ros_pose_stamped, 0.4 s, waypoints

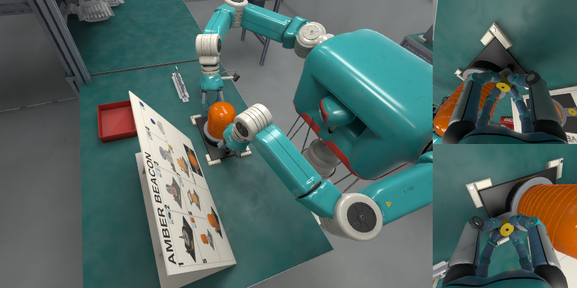R 455 -252 811, 4 38 -92, 90 39 20, 21, tips 0 -16 122, 18 0 123, 0 18 123, -16 0 121. L 471 -82 811, -3 -39 -92, 1 92 -39, 21, tips 0 16 122, 17 0 122, 0 -19 124, -17 0 122. Camera 733 271 1398, -30 -51 -81, -90 42 7
right_pose: {position: {x: 0.4547, y: -0.2517, z: 0.8112}, orientation: {x: -0.525, y: -0.828, z: -0.177, w: 0.085}}
right_gripper: {position: 0.0205}
right_thumb: {thumb_x: 0.0000, thumb_y: -0.0157, thumb_z: 0.1216}
right_index: {index_x: 0.0185, index_y: 0.0000, index_z: 0.1229}
right_middle: {middle_x: 0.0000, middle_y: 0.0182, middle_z: 0.1232}
right_ring: {ring_x: -0.0161, ring_y: 0.0000, ring_z: 0.1214}
left_pose: {position: {x: 0.4709, y: -0.0820, z: 0.8109}, orientation: {x: -0.010, y: -0.980, z: 0.197, w: 0.015}}
left_gripper: {position: 0.0214}
left_thumb: {thumb_x: 0.0000, thumb_y: 0.0156, thumb_z: 0.1218}
left_index: {index_x: 0.0170, index_y: 0.0000, index_z: 0.1217}
left_middle: {middle_x: 0.0000, middle_y: -0.0192, middle_z: 0.1235}
left_ring: {ring_x: -0.0166, ring_y: 0.0000, ring_z: 0.1218}

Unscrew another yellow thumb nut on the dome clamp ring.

right_pose: {position: {x: 0.4545, y: -0.2526, z: 0.8105}, orientation: {x: -0.584, y: -0.780, z: -0.195, w: 0.112}}
right_gripper: {position: 0.0285}
right_thumb: {thumb_x: 0.0000, thumb_y: -0.0202, thumb_z: 0.1216}
right_index: {index_x: 0.0231, index_y: 0.0000, index_z: 0.1231}
right_middle: {middle_x: 0.0000, middle_y: 0.0229, middle_z: 0.1236}
right_ring: {ring_x: -0.0209, ring_y: 0.0000, ring_z: 0.1216}
left_pose: {position: {x: 0.4711, y: -0.0818, z: 0.8105}, orientation: {x: -0.085, y: -0.970, z: 0.230, w: -0.001}}
left_gripper: {position: 0.0296}
left_thumb: {thumb_x: 0.0000, thumb_y: 0.0201, thumb_z: 0.1218}
left_index: {index_x: 0.0216, index_y: 0.0000, index_z: 0.1219}
left_middle: {middle_x: 0.0000, middle_y: -0.0241, middle_z: 0.1238}
left_ring: {ring_x: -0.0211, ring_y: 0.0000, ring_z: 0.1220}
